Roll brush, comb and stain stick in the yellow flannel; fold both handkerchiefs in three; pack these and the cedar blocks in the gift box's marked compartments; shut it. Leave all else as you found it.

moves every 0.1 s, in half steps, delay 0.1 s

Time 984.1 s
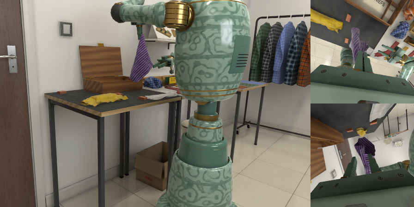C512 R501525661438527427576500436034e603501679 L475481634509600504550492586002e453453567

hold
hold
hold
hold
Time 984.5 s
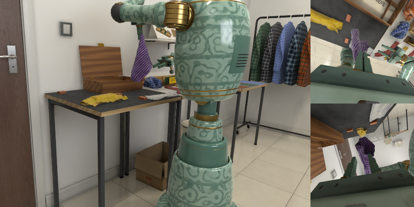C512 R501525661438527427576500436034e603501679 L475481634509600504550492586002e453453567

hold
hold
hold
hold
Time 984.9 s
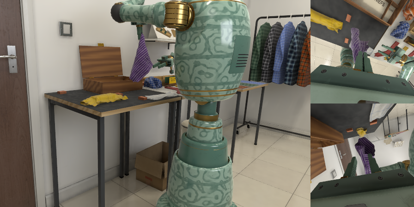C512 R501525661438527427576500436034e603501679 L475481634509600504550492586002e453453567

hold
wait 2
R500498500500498500500 L502500496499496498500
R502498499502494499500 L507500493498490494500e497506495
R502498499503490498500 L510500489496486490500e496506493
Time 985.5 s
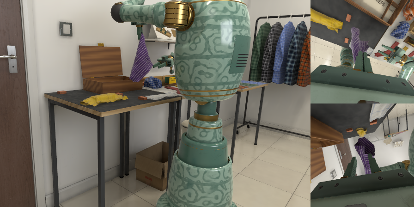C512 R501525661438527426577500436034e603501679 L475482634509600504549492587002e453453567

R502498499503490498500 L510500486494482487500
R502498499503488498500 L513500487494480487500
R502498499503488498500 L513500487494480487500
R501496497502488499500e480502498 L512500485494480487500
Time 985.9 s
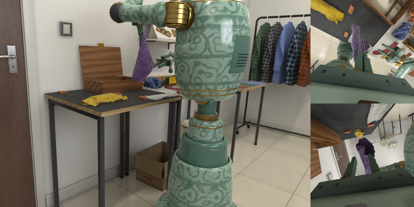C512 R501525661445530422582500442034e599499680 L478482631517598502536492593002e452454565

R501498497503488498500 L512500485494480487500
R502498499504488500500e480504498 L513500487494480487500
R502498499504488500500 L513500487493480485500
R503498498503488498500 L513500487493478485500
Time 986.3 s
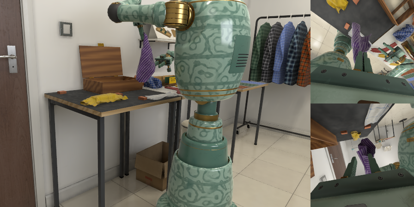C512 R501524660453532418587501450034e595500680 L480482629527596502520493598002e450454562

R501496497503488498500 L511498488494478487500
R501498497503488498500 L513498487494480487500
R502498499503488498500 L513500487494480487500
R502498499503490498500 L510500489495482489500
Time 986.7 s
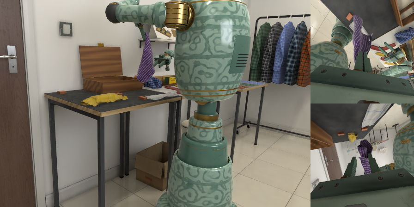C512 R501524660461535415591501458034e590498680 L483482626536593502503496600002e448455558

R502498499502492499500 L508498490496486490500
R502498499502494499500 L506498494497488492500
R502498499502496499500 L507498496498492494500
hold
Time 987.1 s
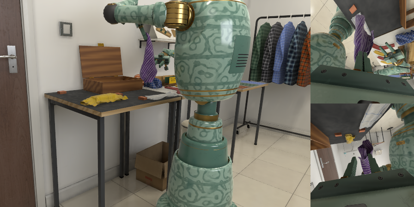C512 R502524660467537413593500464034e587497681 L485482624543590504491499600002e446456555

R501500497500498500500
hold
R500498500 L499500498
hold
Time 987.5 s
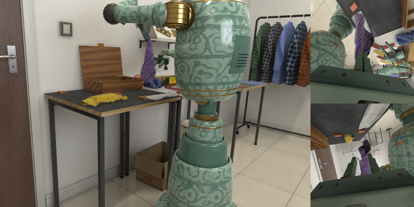C512 R502524660468537413594500466034e586497680 L485482624544590505490500599002e446457555

hold
hold
hold
hold
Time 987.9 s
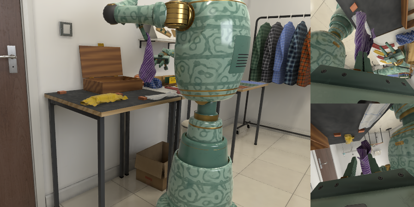C512 R502524660468537413594500466034e586497681 L485482624544590505490500600002e446457555

hold
hold
hold
hold
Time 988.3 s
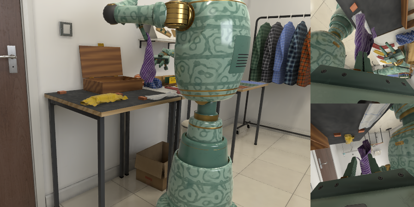C512 R502524660468537413594500466034e586497681 L485482624544590505490500600002e446457555

hold
hold
hold
hold
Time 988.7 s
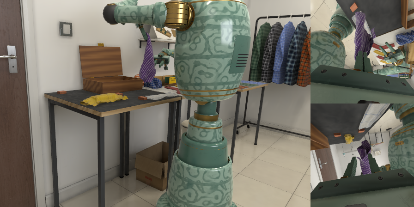C512 R502524660468537413594500466034e586497681 L485482624544590505490500600002e446457555

hold
hold
hold
hold
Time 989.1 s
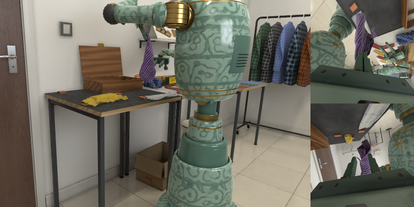C512 R502524660468537413594500466034e586497681 L485482624544590505490500600002e446457555

hold
hold
hold
hold
